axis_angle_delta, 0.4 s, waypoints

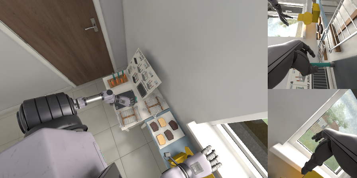R 427 -211 1128, 62 -24 -74, 75 -7 65, 96, tips 15 -12 123, 26 105 124, 5 106 125, -16 106 122, -40 102 103. L 346 289 885, 80 2 -61, -20 95 -23, 18, tips 15 -23 124, 22 -69 126, 5 -44 74, -11 -40 66, -27 -38 60. Base. Head 55 65. Camera 195 50 1722, 24 35 -90, 82 -57 0

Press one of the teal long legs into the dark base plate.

right position: 0.0 0.0 0.0
left position: 0.3 0.1 2.0; rotation: -0.18 0.97 0.13 3.6; gripper: 1.3; thumb: 0.0 -0.4 0.0; index: -0.1 0.5 0.0; middle: 0.0 0.0 0.0; ring: 0.0 0.0 -0.1; little: 0.0 0.0 0.0
base: 0.0 0.0 0.0
head: -0.2 0.0
